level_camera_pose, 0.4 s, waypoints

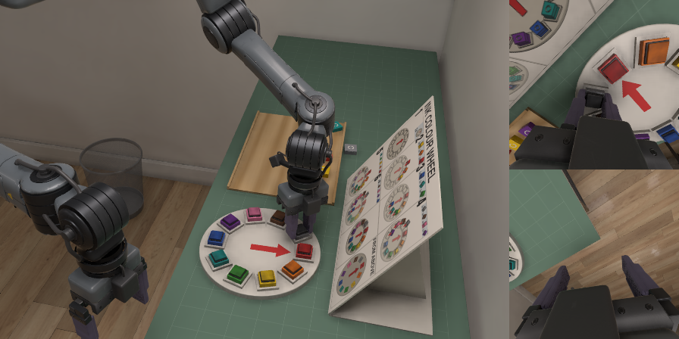R -197 684 515, 0 100 0, -53 0 -85, 94. L 112 809 845, 0 100 0, -90 0 -44, 31. Base. Camera 1641, 1 61 79, 100 -2 0
R451671379500600500447500415094 L528702461500600500410500456031 B500500500

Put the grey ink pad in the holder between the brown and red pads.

L528703461500600500410500456043
